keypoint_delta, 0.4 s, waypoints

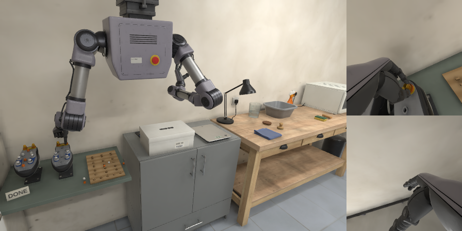R 103 149 1405, 64 -68 34, -73 -41 55, 96, tips 15 -12 123, 26 105 124, 5 106 125, -16 106 122, -40 102 103. L -686 623 1160, -1 100 -1, 64 0 -77, 3, tips 14 -33 124, 21 -58 126, 5 -45 63, -12 -42 56, -28 -40 51. Base. Camera 813, 1 34 94, 100 -3 0

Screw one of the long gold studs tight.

L499500502485500501519500502t502485495i499515494m500500500r500500500l500501501 B500500500
